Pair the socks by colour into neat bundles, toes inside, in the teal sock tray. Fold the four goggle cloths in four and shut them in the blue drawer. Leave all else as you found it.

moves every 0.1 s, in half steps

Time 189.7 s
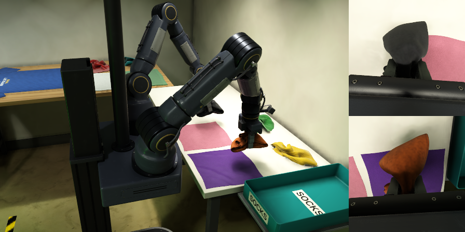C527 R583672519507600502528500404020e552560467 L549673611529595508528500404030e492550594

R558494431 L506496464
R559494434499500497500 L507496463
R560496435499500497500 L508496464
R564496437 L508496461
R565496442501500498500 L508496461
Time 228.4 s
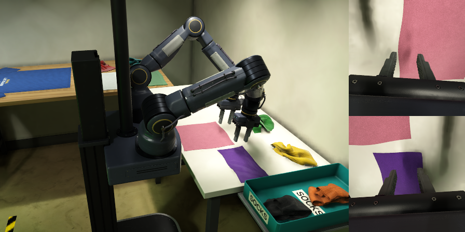C527 R577682548485599496596516525040e566581488 L565682592485599496404484475040e524568609

R422498539503500490500 L423498540503500490500
R421498537503500490500e485480533 L423500538503500490500
R422502535503500490500 L423502533503500490500
R423508533503500490500 L424506531503500490500
R424518527503500490500 L424518527503500490500
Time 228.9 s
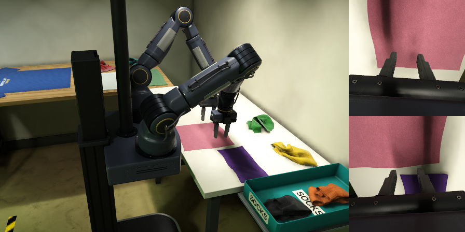C527 R558683558494600498597507525040e561574498 L546683601494600498403493475040e510557614

R427530522503500490500 L429530523503500490500
R441530516502500492500 L444530515502500492500
R460522510503500495500 L460520510
R478510502 L478510504501500498500
R494502499
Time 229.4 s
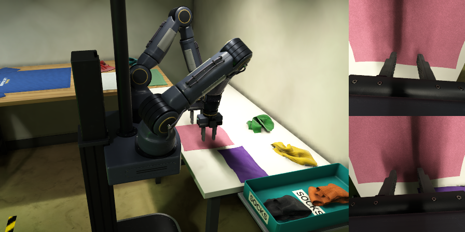C527 R544689562500600500597500525040e556572510 L533689605500600499403500475040e509556614

R499498497500500500500
hold
R498500499 L498500499
R498504499 L498504499
R498508499 L498508499
R498512499 L500512500
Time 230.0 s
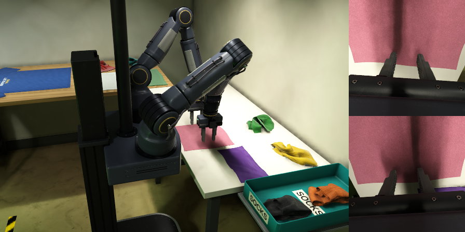C527 R544690562500600500597500525040e556573511 L533690605500600500403500475040e510557613

R499516497 L501516498
R501518498 L499518497
R500516500 L498518499
R498514499 L498514499
R498510499 L499508497
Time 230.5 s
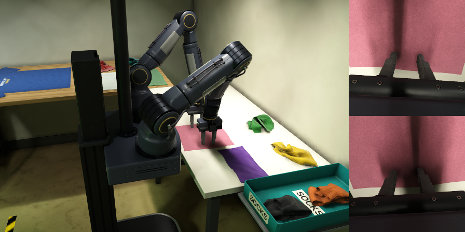C527 R544694562500600500597500525040e557576513 L533695605500600500403500475040e515560612

L499504497
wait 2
R499502497500500500490 L498502499500500500490
R499502497500500500490 L498502499500500500490
R498502499500500500490 L498502499500500500490
hold
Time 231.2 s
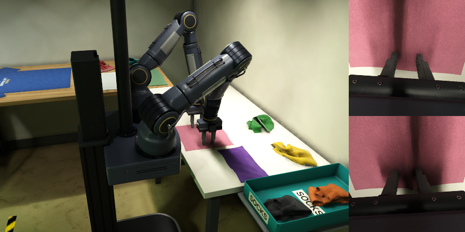C527 R544695562500600500597500525031e557576514 L533695605500600500403500475030e515560612

R499502497500500500496 L498502499500500500496
hold
hold
hold
R499502497500500500490 L498502499500500500490
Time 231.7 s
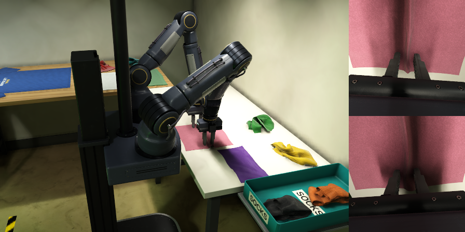C527 R544695562500600500597500525027e557576514 L533695605500600500403500475026e515560612

R499502497500500500490 L498502499500500500490
R498502499500500500496 L498502499500500500497
hold
L498502499500500500497
hold
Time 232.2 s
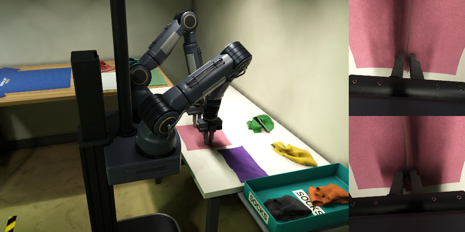C527 R544695562500600500597500525013e557576514 L533695605500600500403500475011e515560612

R499502497500500500493 L498502499500500500494
R499502497500500500493 L498502499500500500494
hold
hold
hold
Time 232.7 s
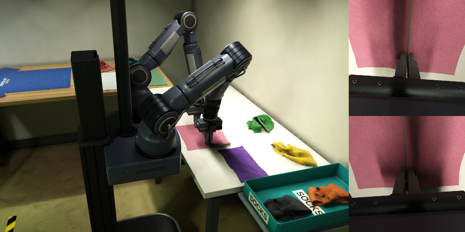C527 R544695562500600500597500525005e557576514 L533695605500600500403500475002e515560612

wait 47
R496492498 L495492497
R493480496 L493480496
R491466495500500500495 L491466495
R489456494 L490456497
R488452496 L490452497
